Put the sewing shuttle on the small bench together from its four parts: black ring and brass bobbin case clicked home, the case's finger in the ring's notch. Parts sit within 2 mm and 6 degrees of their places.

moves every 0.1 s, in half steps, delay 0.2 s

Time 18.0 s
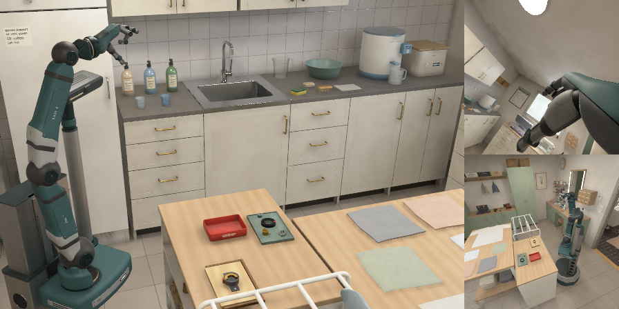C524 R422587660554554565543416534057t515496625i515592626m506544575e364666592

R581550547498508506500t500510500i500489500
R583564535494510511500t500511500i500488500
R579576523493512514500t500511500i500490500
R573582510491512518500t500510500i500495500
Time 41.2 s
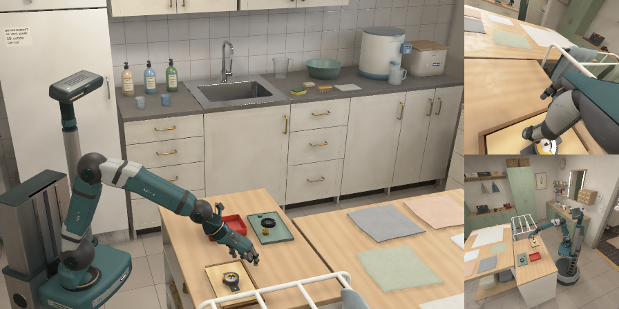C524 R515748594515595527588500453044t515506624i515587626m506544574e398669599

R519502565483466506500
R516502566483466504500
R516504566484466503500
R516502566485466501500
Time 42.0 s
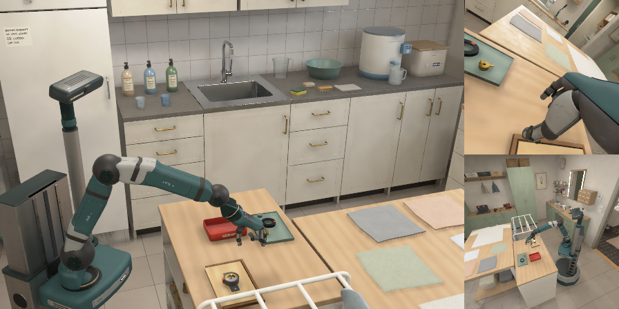C524 R521750618500600505600500501044t515506624i515587626m506544574e408673605

R513504567484466496500
R514504565485466494500
R513506567485466494500
R513506567483466494500
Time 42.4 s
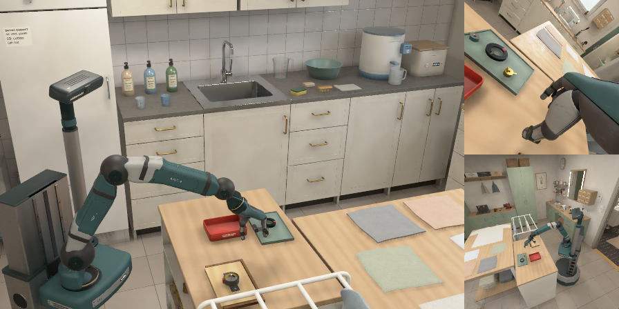C524 R524751631502600493597500526044t515506624i515587626m506544574e413676609

R511506566484466492500
R511506566485466490500
R511506566485466490500
R512508564485466488500
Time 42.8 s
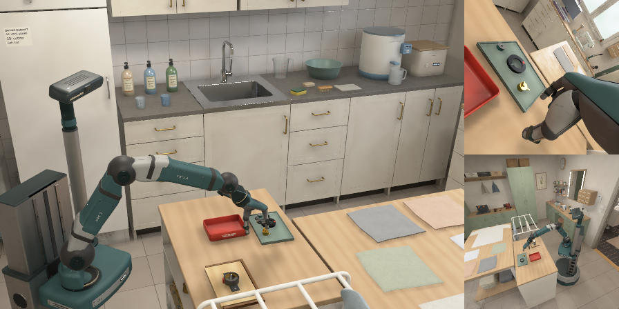C524 R528752645511598482586500552044t515506624i515587626m506544574e416678614

R511508566486468486500
R511508566486468486500
R512510564485468484500
R512512564485468482500
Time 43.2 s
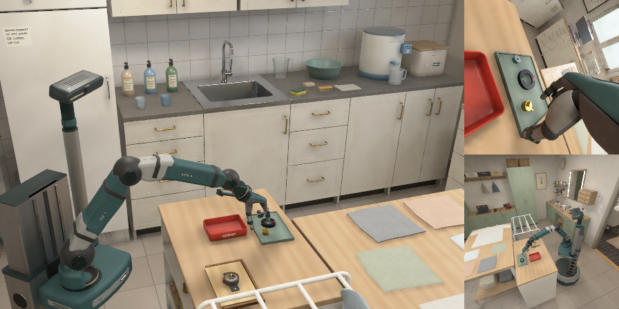C524 R531753657523594476573500568044t515506624i515587626m506544574e420681619

R511512562485470482500
R510516559487472482500
R510518548491478484500
R510518536495486490500
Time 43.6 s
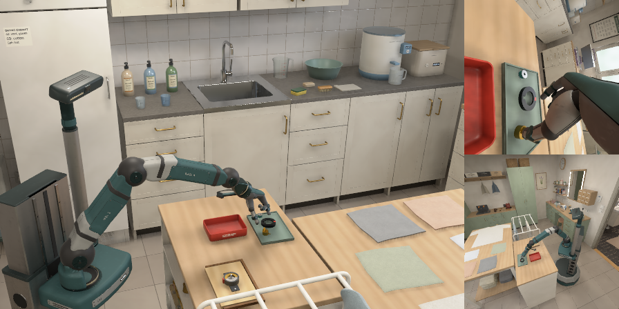C524 R534756669539588473556500583044t515506624i515587626m506544574e422685624

R506512519498494495500
hold
hold
hold
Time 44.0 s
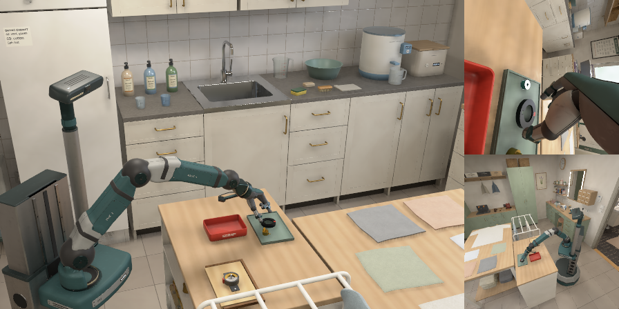C524 R536759675547584474548500588044t515506624i515587626m506544574e424687626

hold
hold
R508512496
R515526493500502500500
R516530491
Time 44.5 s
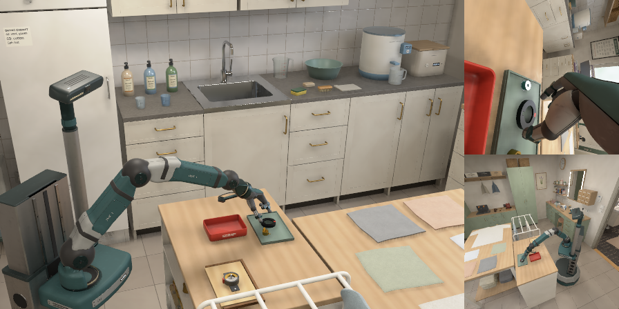C524 R536759675547584474549500587044t515506624i515587626m506544574e424687626

R512522492500502500500
R506512496
hold
hold
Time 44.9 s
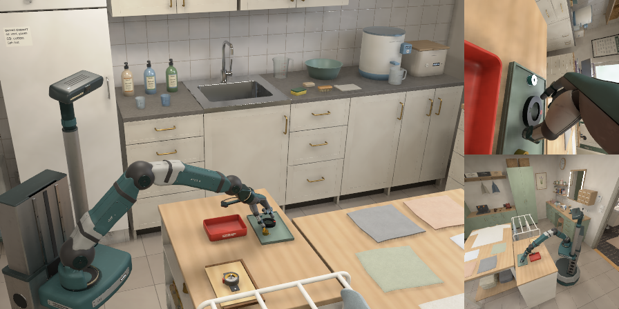C524 R539764674547584473550500587044t515506624i515587626m506544574e427690626

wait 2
Rt500506500i500496500
hold
Ri500496500
Rt500504500i500496500
Ri500495500
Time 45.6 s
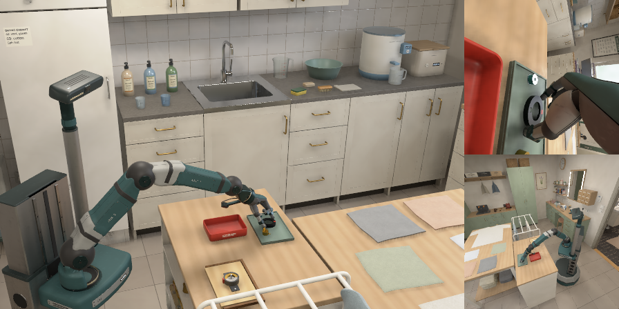C524 R539764674547584473550500587037t515512624i515582626m506544574e427690626

Rt500499500i500499500
Rt500503500i500497500m500500498
Rm500500497
R501498498502502501500t500505500i500496500
R501498498506508507500t501504500m501500497
R503498499508514514500m501500497
R504498500511518517500
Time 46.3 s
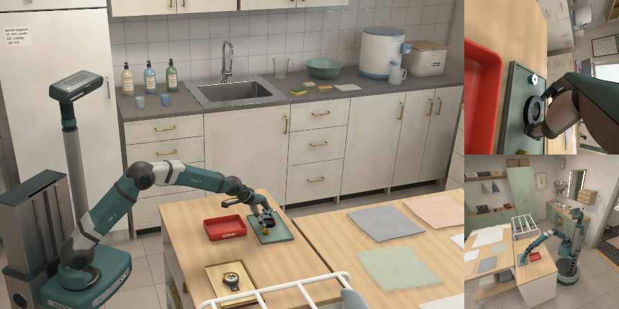C524 R539764674546585473551500586036t515512624i515581626m506544571e427690626

R505498498511520517500
R503496497513520516500
R503498499513522516500
R503500499513522516500
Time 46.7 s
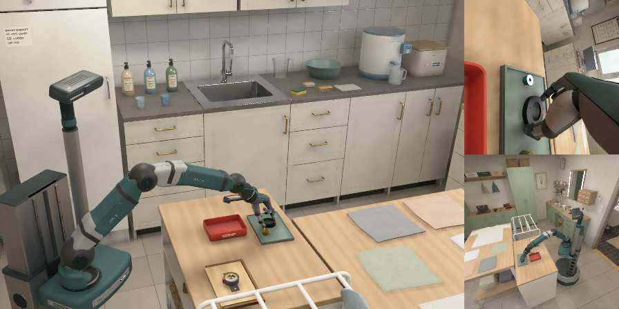C524 R539764673531592476563500578036t515512625i515581626m507544569e430692627

R505498498514524514500
R503498497516526515500
R503498499516528515500
R503500499518528513500
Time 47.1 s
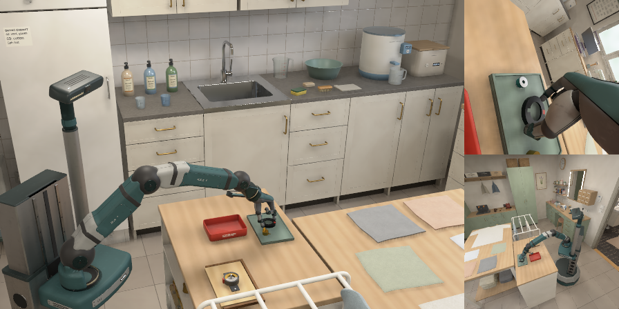C524 R540764673519596481574499568036t515512625i515581626m507544569e432695627

R503498497519530511500
R502500494519530511500
R502500494519530511500
R502500494520530510500
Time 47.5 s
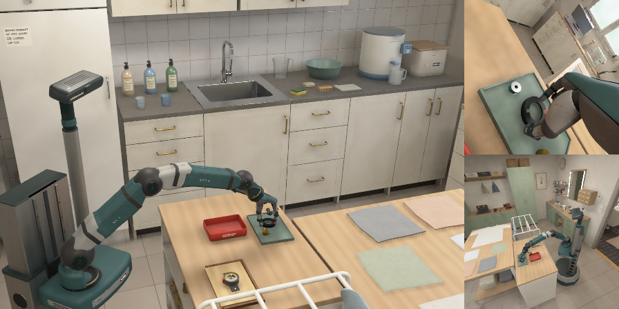C524 R540764673506599491586499551036t515512625i515581626m507544569e433696627

R501500496521530508500
R501500496521530506500
R501500496521530506500t499504500
R500500494521530506500
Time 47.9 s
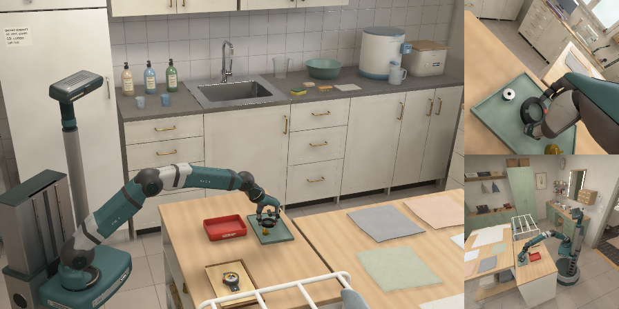C524 R540764673499600507596499528036t515512625i515581626m507544569e433695626

R500500496520528503500
R498500495521526501500
R500502496519524501500
R500502496519522501500
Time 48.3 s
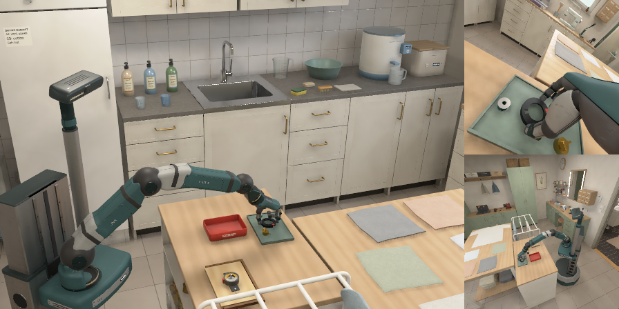C524 R540764673498598521599499510036t514512625i515581626m507544569e431693624

R500502496519522501500
R498502495520522499500
R498502495520520499500
R498502495518518498500
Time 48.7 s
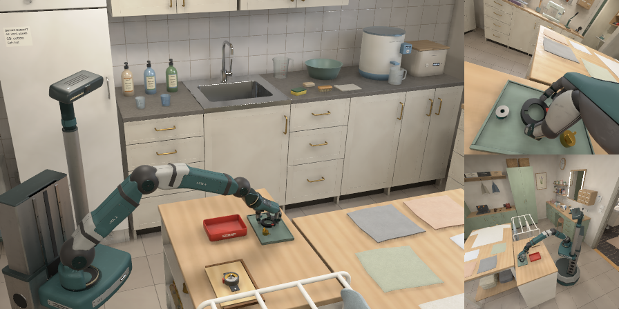C524 R540764673502594534600500494036t514512625i515581626m507544569e430691623

R500502496518516498500
R499500497511510498500
Rt502504500
R500500500
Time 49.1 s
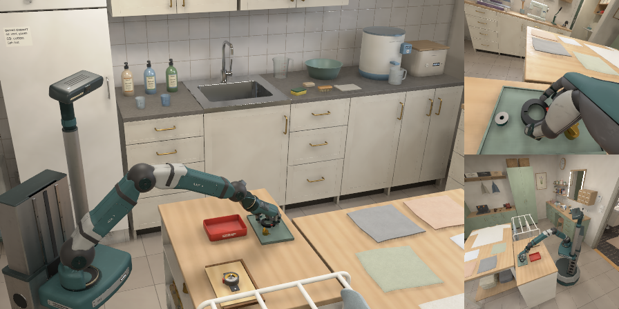C524 R539764672509589545598500481036t514512625i515581626m507544569e428689622

hold
Rt500503500
Rt500501500i500499500
Rt499499500i500501500
